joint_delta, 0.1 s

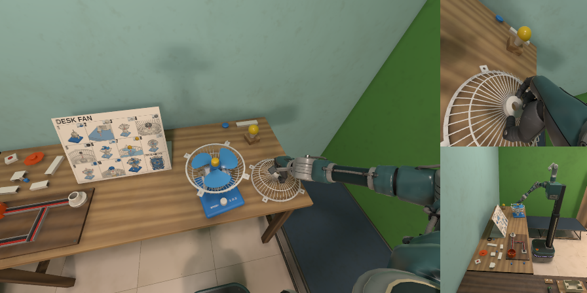R joints 61 70 -102 97 25 -33 78, 503 -352 43, 0 1 -100, 99 -13 0, 22, tips 16 22 107, 17 72 107, 6 45 63, -10 42 57, -22 42 51. Torso joints 806. Base. Camera 130 -20 724, 65 -12 -75, -19 -98 0

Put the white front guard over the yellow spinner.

R527536489486564538429485t501511496i502489496m500500500r500502499l501499500 B500500500
